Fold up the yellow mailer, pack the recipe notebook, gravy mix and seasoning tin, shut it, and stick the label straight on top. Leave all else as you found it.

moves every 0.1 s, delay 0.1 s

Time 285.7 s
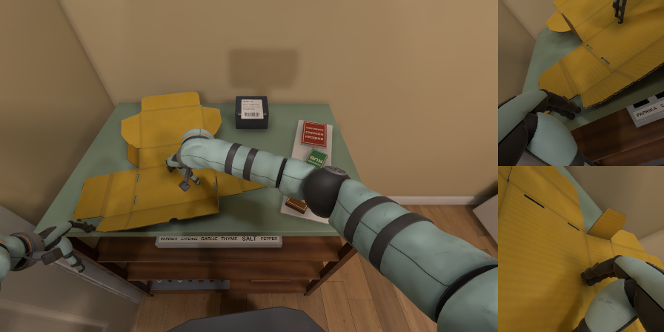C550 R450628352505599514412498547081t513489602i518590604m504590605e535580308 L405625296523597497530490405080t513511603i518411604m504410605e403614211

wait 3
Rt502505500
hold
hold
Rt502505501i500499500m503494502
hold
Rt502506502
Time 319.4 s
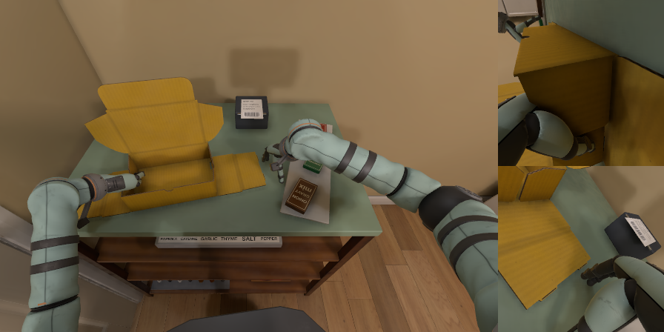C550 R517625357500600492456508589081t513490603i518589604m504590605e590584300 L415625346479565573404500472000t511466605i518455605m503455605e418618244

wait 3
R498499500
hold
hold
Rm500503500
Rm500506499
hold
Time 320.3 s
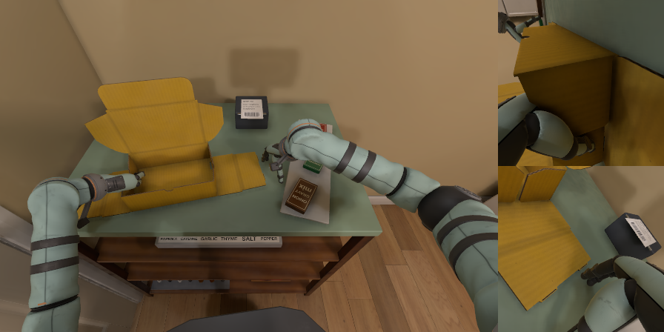C550 R517624357500600492456508589081t513490603i518589604m504590605e589584300 L416625346479566573404500472000t511466605i518455605m503455605e418618244

Rm500506498
Rm500506498
Rm500506498
Rm500506498
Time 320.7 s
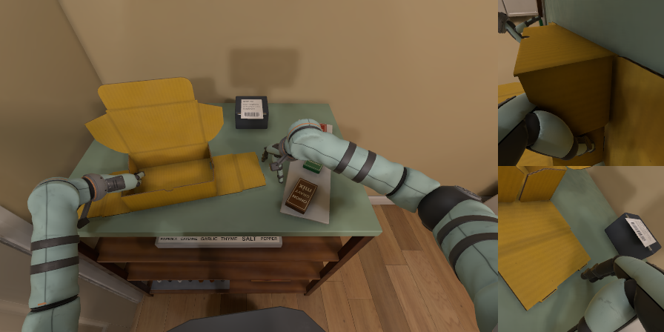C550 R517624357500600492456508589081t513490603i518589604m503598603e589584300 L416625346479566573404500472000t511466605i518455605m503455605e418618244

Rm500506498
Rm500505498
Rm500505497
Rm500505497
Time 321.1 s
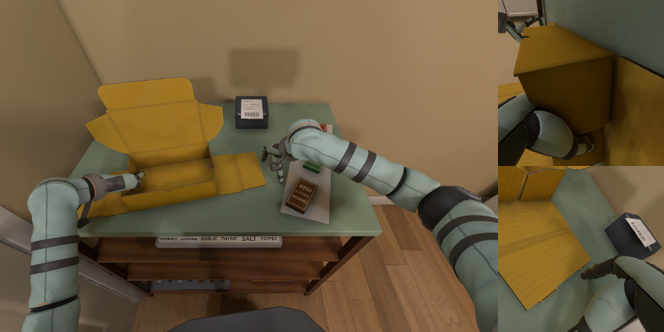C550 R517624357500600492456508589081t513490603i518589604m503605601e589584300 L415625346479566573404500472000t511466605i518455605m503455605e418618244

Rm500505497
Rm500505497
R499500499m500505497
R499504499m500505497 L499507502
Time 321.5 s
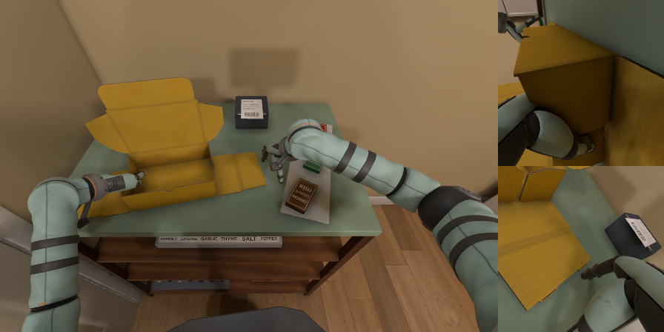C550 R517624357500600492456508589081t513490603i518589604m503611597e589584300 L415625346479566573404500472000t511466605i518455605m503455605e418618244

R498508498m500505497 L499508502
R498508498500501500500 L499509502
R497507499m500503498 L499509502
R494503499 L499509502
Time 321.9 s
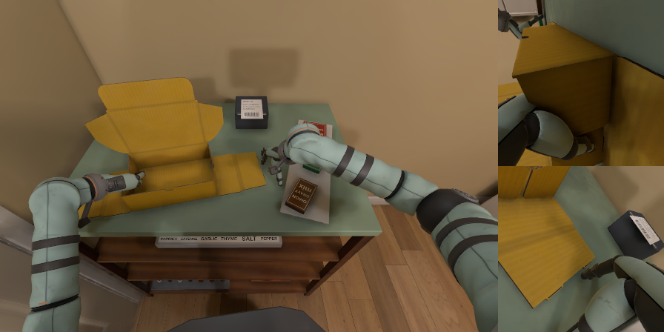C550 R516628356500600492457507590081t513490603i518589604m503618594e589586300 L416625346479566572404500472000t510466605i518455605m503455605e418618245

R492500499499500500500m500502499
R492500499498500502500
R493501499497500506500m500502499
R495502499495500511500
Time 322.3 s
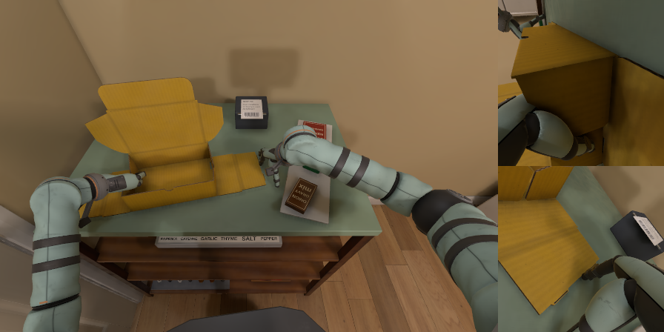C550 R514628356498600491457507590081t513490603i515589604m503620592e588587300 L416625347479566572404500472000t510466605i518455606m503455605e418618245

R496502500492501514500m500502499
R496502500491501516500i504500500
R496502500492500516500m500502499
R495501500493500514500m500502498
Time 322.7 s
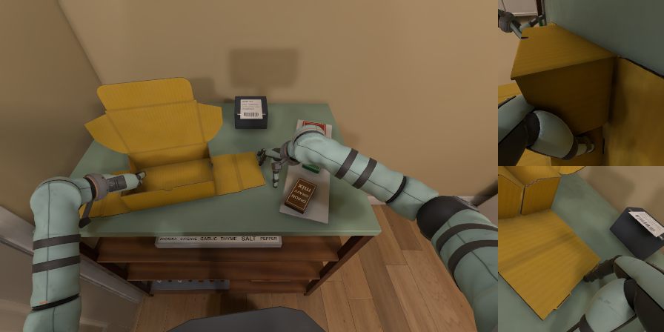C550 R513628356479596482458507590081t513490603i512589604m503622591e590588297 L416625347479566572404500472000t510466605i518455606m503455605e418618245

R494499499494500511500i503501500m500502498
R493498498495499508500m500502498
R492496498496498506500m500501499
R492493498
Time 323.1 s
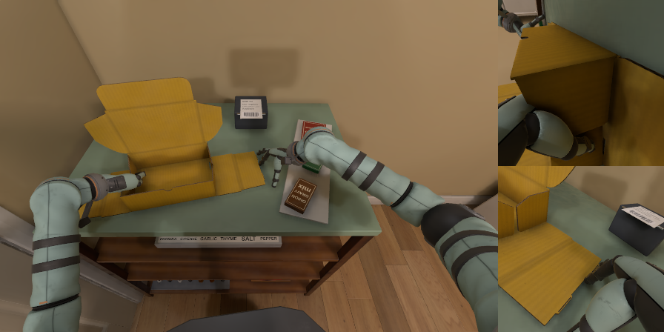C550 R512628356463590476458507591081t513490603i509587604m503625589e591590295 L415625346479566572404500472000t510466605i518455606m503455605e418618245

R491491498
R490491497502498501500i505501500 L497507501
R490492496505498503500i504501500 L498506500
R490493496507498504500 L498505500
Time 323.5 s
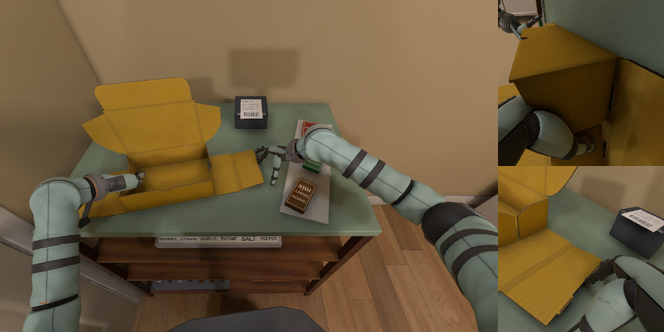C550 R510625355461588475458506590081t513490603i509588604m503625589e591589295 L415625346479566572404500472000t510466605i518454606m503455605e418618244

R490495496508498504500 L498504500
R492497496506498503500
hold
R495499498500498501500i502501500 L499504500
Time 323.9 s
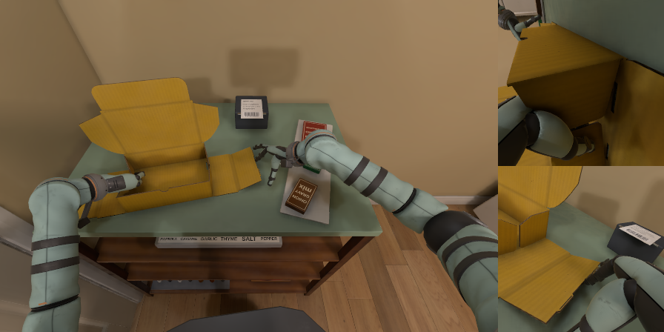C550 R509623354456588485458495591081t513490603i509586604m503625589e593592291 L415625346479565573404500472000t510466605i518454606m503455605e418618244

Ri502501500
hold
Ri507503500m500478513
R494498497503499501500i509504500m500470516
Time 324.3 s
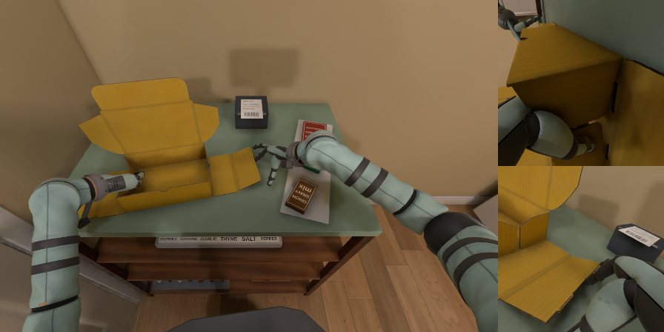C550 R509623355455588485458494591081t513490603i509586604m503625589e593592291 L415625346479565573404500472000t510466605i518454606m503455605e418618244

R492496496507500503500i510504500
R489494496511501505500i510502500m500481506
R487493496514501506500i510500501m500490502
R486493496515502507500i509499501m500495501
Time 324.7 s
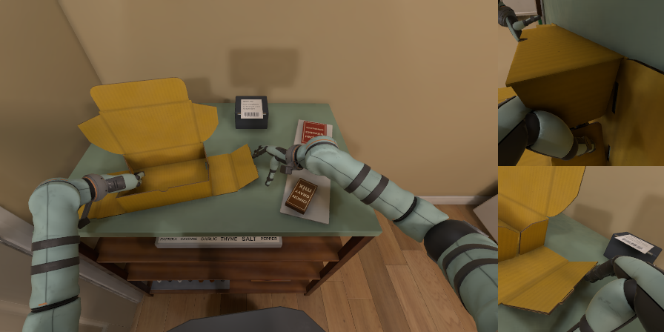C550 R507621354451587495461483590081t513490603i513591603m503595604e593596288 L415625346478565573404500472000t510466605i518454606m503455605e418618244

R487493496516503507500i507498501
R488492497516503506500t500499500i499499501
R487492497516504506500i496499500
R486493497516505507500
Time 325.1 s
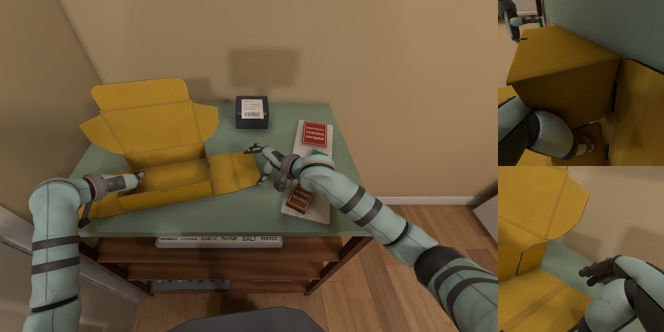C550 R502618354443580517467459585081t513490603i522590604m503590605e590606279 L416625346479565573404500472000t510466605i518454606m503455605e419618244

R484492497516505507500
R480493497515506507500
R478494497515507506500
R478493497513506505500
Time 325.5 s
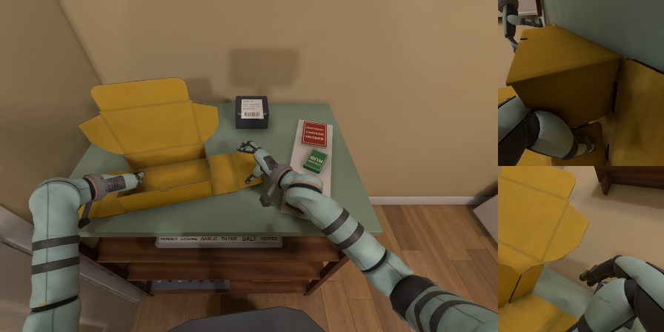C550 R493615353437565542481435574081t513489603i518586605m503590605e572619265 L416625346479565573404500472000t510466605i518454606m503455605e419618244

R479492497510502504500
R481491497506494501500
R484491498501488497500
R488491499498488496500
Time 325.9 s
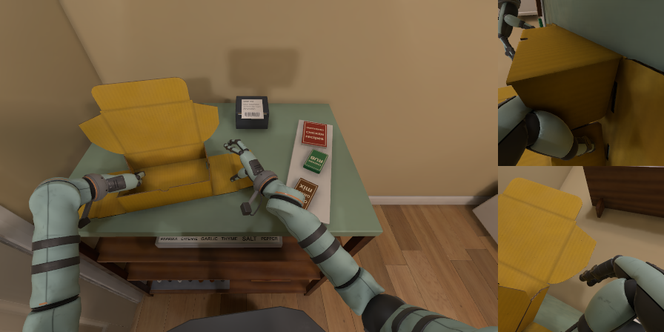C550 R484611352434558548482426564081t513489603i518586605m503590605e569618268 L416625346479565573404500472000t510466605i518454606m503455605e419618244

R493493498498491497500
R497496498499495498500
hold
hold
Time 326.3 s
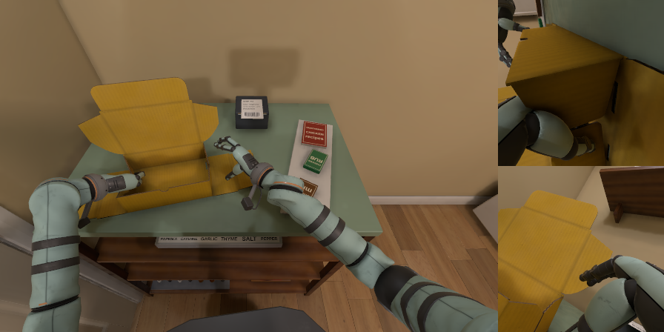C550 R481609351431561540472428563081t513489603i518586605m503590605e573615274 L416625346479565573404500472000t510466605i518454606m503455605e419618244

R500499500
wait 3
R501499500 Lt502488496
hold
hold
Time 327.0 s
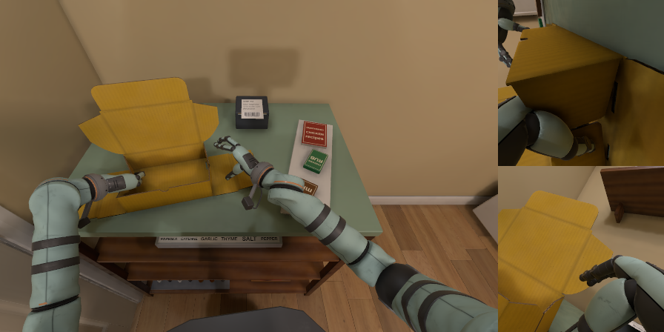C550 R481609351431561539472428563081t513489603i518586605m503590605e574614275 L416625346479565573404500472000t510466605i518454606m503455605e419618244

hold
R504500500498500498500 L500503500
R509501501495500495500
R517502503490501491500 L499502500
R523502505486502487500 L497502499
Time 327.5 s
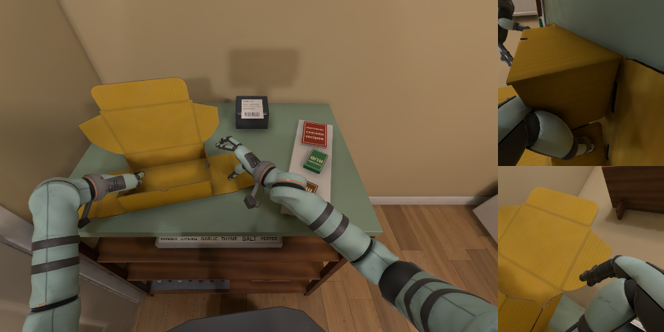C550 R483610351434565537469431566081t513489603i518586605m503590605e576613276 L416625346479565573404500472000t510466605i518454606m503455605e419618244

R526503506484502485500 L496502499
R527504506483501484500 L495502499
R527505507483501483500 L494502499
R527505507483502483500 L494503499
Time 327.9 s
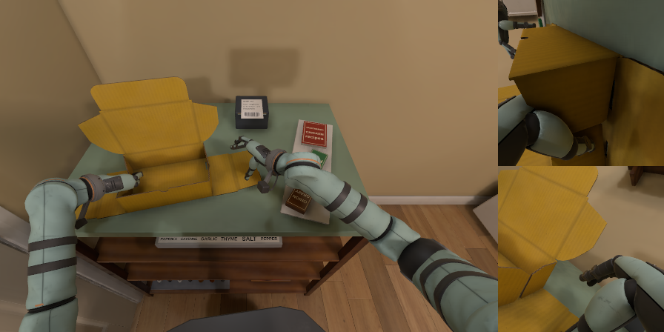C550 R496613354453587518457460581081t513489603i518586605m503590605e587600288 L414625345478565573404500472000t510466605i518454606m503455605e417618243

R527505506483502484500 L496504500
R526505506484502484500 L497505500
R524506506485502483500
R519508505488501484500
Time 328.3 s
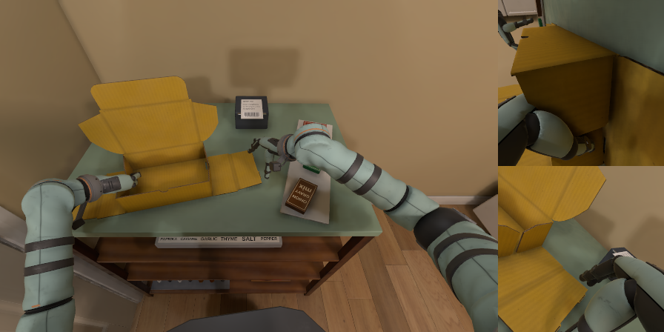C550 R509616356477597497454492588081t513489603i518586605m503590605e589588297 L413625345478565572404500471000t510466605i518454606m503455605e416618243

R510513503494501486500
R502517501499500487500
R498514499501500490500
R496509498502500494500
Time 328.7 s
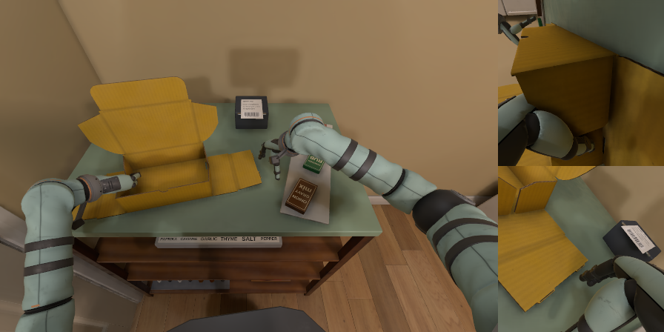C550 R514623357497599490455508589081t513489603i518586605m503590605e586586300 L413625345478566572404500471000t510466605i518454606m503455605e416618243

R497504499
hold
hold
hold
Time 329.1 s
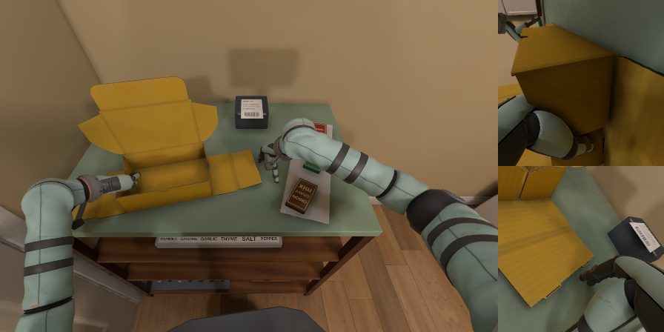C550 R513625357500600491455508589081t513489603i518586605m503590605e585587300 L413625345478566572404500471000t510466605i518454606m503455605e416618243

hold
hold
R498499499
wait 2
R498498500
hold
Rm500506499
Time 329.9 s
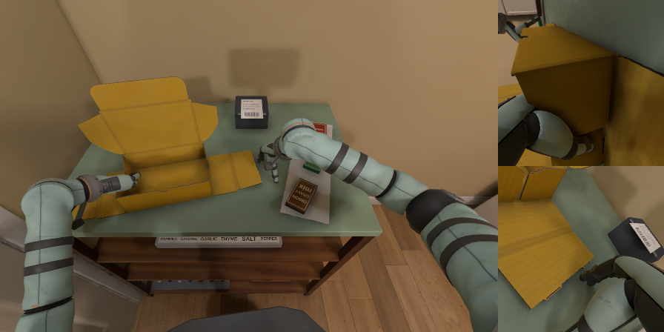C550 R513625357500600491455508589081t513489603i518586605m503590605e585587300 L413625345478566572404500471000t510466605i518454606m503455605e416618243

hold
Rm501506499
Rm501506498
Rm501506498
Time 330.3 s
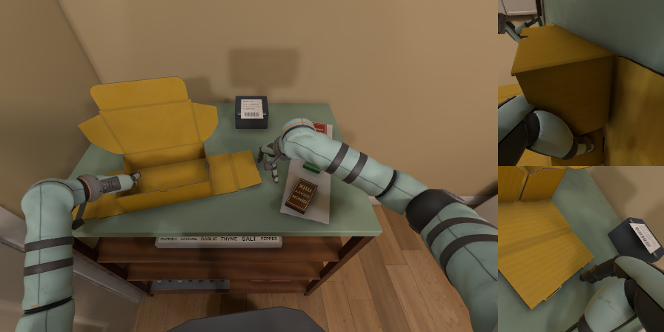C550 R513625357500600491455508589081t513489603i518586605m504596604e585587300 L413625345478566572404500471000t510466605i518454606m503455605e416618243

Rm500506498
Rm500506498
Rm500505498
Rm500505498
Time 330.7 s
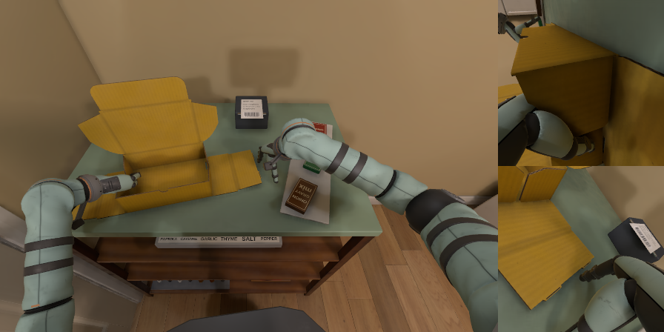C550 R513625357500600491455508589081t513489603i518586605m504604602e585587300 L413625345478566572404500471000t510466605i518454606m503455605e416618243

Rm500505497
Rm500505497
Rm500505497
Rm500505497
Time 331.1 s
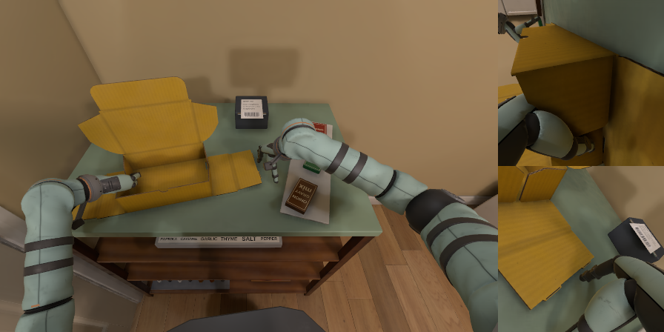C550 R513625357500600491455508589081t513489603i518586605m504611598e585587300 L413625345478566572404500471000t510466605i518454606m503455605e416618243

R499500499m500505497
R499504499m500505497 L498506501
R498507499m500505496 L498507501
R498507499m500505497 L499508502
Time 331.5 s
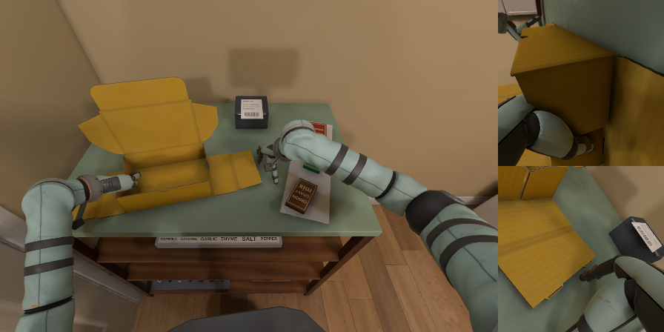C550 R513626357500600491455508589081t513489603i518586605m504616595e585587300 L413625345478566572404500471000t510466605i518454606m503455605e416618243

R498505500
R495502499m500502498 L498508501
R491500498m500503498
R491500499499500502500m500502498
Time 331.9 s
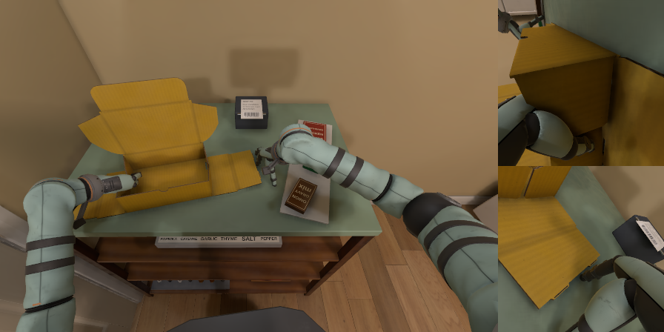C550 R511628357500600491455508589081t513489603i517586605m504621592e584589300 L413625346478566572404500471000t510466605i518454606m503455605e416618244

R493500499497500505500
R494501499494500510500i501502499m500501499
R496501499492501515500m500501500
R497501499492501516500
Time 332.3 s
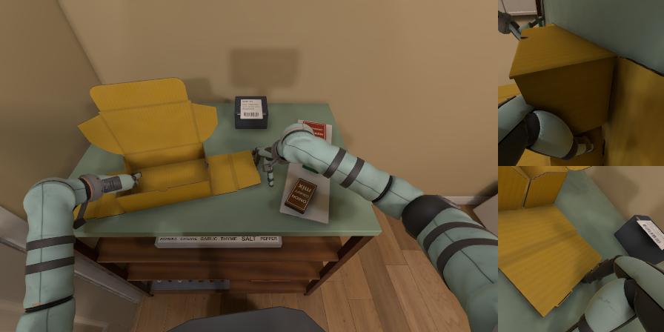C550 R509628356489598486456508589081t513489603i514585605m504623590e584590299 L413625346478566572404500471000t510466605i518454606m503455605e416618244

R496501499492500516500m500501499
R496501500493500514500m500502498
R495500499494500511500i502502500m500502499
R495498498495500508500m500501500
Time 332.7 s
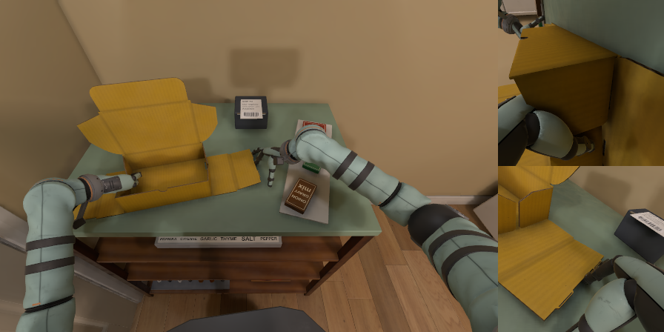C550 R508628356467591476456507589081t513489603i514584605m504625589e586592296 L413625346478566572404500471000t510466605i518454606m503455605e416618244

R495495499497500505500m500501499
R494493499m500502498
R494491498500499501500
R493491498502499501500i501501500
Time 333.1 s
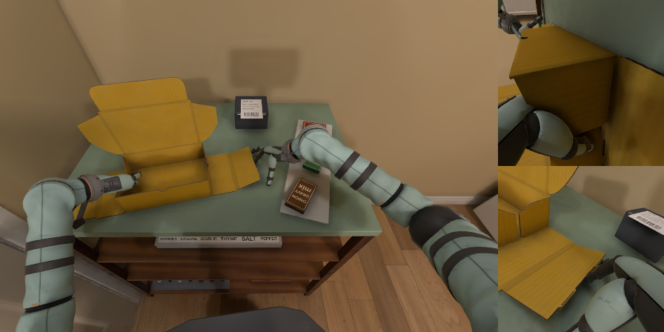C550 R507625356461588474456507590081t513489603i513586605m504627587e587592295 L413625346478566572404500471000t510466605i518454606m503455605e416618244

R492492498504499502500m500501499
R491493496507500503500m500501499
R490495496509501504500
R489496496511501505500m501501499 L497506500
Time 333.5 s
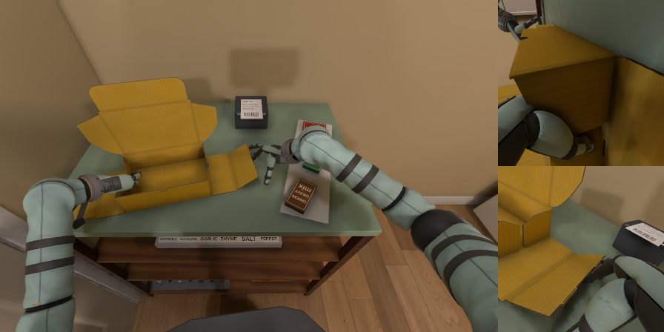C550 R506623355457588481457498590081t513489603i512586605m503628586e588594294 L413625346478566572404500471000t510466605i518454606m503455605e416618244

R488497495512501506500 L497505500
R487498495513501506500 L496505500
R487499495513501505500i501500500 L496504499
R492499497509500503500
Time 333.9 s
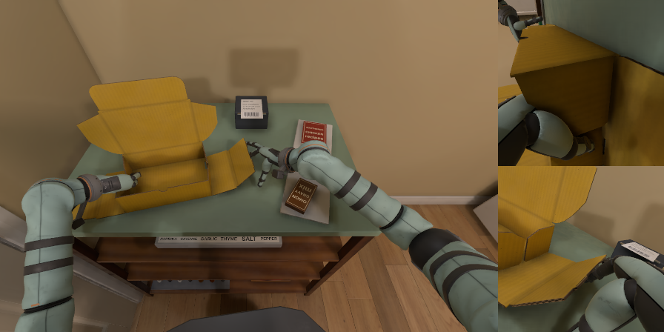C550 R501622354448586501461476589081t513489603i513586605m504629585e588602285 L413625345478566572404500471000t510466605i518454606m503455605e416618243

hold
hold
R498497499503501502500i503505499m500477516
R496493499508502503500i504506498m500455519
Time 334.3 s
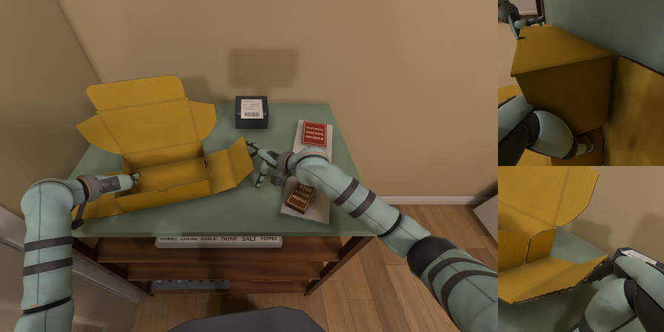C550 R500622354447585504461472588081t513489603i513585605m504628586e587603284 L412625345478566572404500471000t510466605i518454606m503455605e416618243

R494490499512503504500i504506498m499465515
R491489499515504506500i505504499m500481505
R488489499516505507500i504504498m500497501
R485489498516505507500
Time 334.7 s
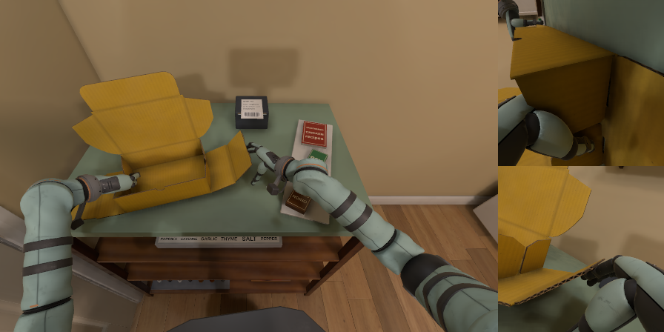C550 R498618354441578522469453583081t513489603i518589604m504589605e585609278 L412625345479566572404500472000t510466605i518454606m503455605e416618243

R481491497516506507500m500501500
R477493496515507507500i502503499
R476493496514506506500 L499505501
R477493496512502504500
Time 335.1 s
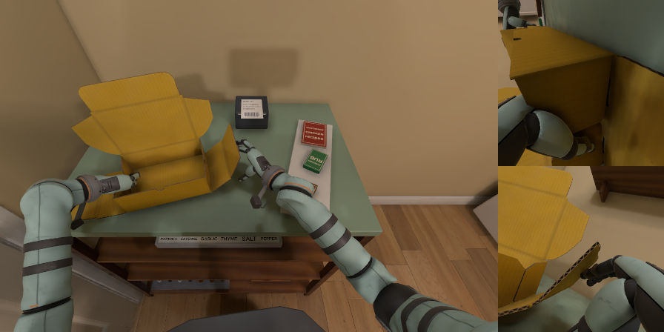C550 R489614354436563544483433572081t513489603i519590604m504589605e571618267 L412625345479566572404500472000t510466605i518454606m503455605e416618243

R479491497507495501500
R481490497502488498500i501500500
R486492498499488497500i500499500
R492493499499491497500
